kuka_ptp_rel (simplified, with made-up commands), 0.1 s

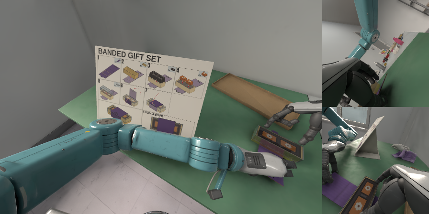R joints 80 62 -58 76 121 -90 -40, 502 -334 62, -42 21 -88, 47 88 -1, 55, tips 15 -1 124, 15 94 125, 7 44 74. L joints 68 1 -85 104 20 -31 22, 376 -259 33, 25 -60 -76, 3 79 -61, 42, tips 15 -18 125, 21 -75 126, 4 -75 126. Torso joints 165. Base. Camera 210 17 415, 65 15 -74, 22 -98 0

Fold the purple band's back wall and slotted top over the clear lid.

R: PTP_REL {A1 -0.35, A2 0.01, A3 0.03, A4 -0.10, A5 0.02, A6 0.12, A7 -0.67}
R: GRIP(54.8)
L: GRIP(41.9)
